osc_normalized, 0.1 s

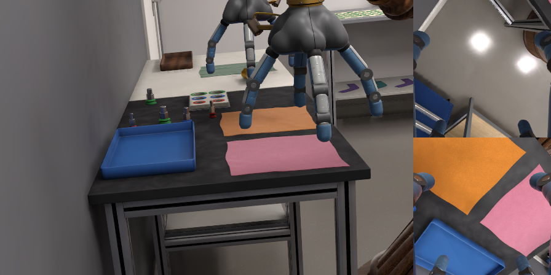R 525 -9 984, 0 0 -100, 9 100 0, 185, tips 0 -102 179, 103 0 179, 0 103 179, -102 0 179. L 473 528 985, 0 0 -100, 0 -100 0, 195, tips 0 110 179, 110 0 179, 0 -110 179, -110 0 179. Base. Camera 644 1527 1255, 1 -96 -28, -100 2 -9

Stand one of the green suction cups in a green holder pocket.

[0.114, -0.074, 0.001, -0.001, 0.001, -0.105, -0.73, 0.000, 0.012, 0.001, -0.029, 0.000, 0.001, 0.000, -0.029, 0.001, 0.029, 0.000, 0.001, 0.000, 0.000, 0.000, 0.000, 0.000, 0.000, -1.00, 0.000, 0.000, 0.000, 0.000, 0.000, 0.000, 0.000, 0.000, 0.000, 0.000, 0.000, 0.000, 0.000, 0.000, 0.000]
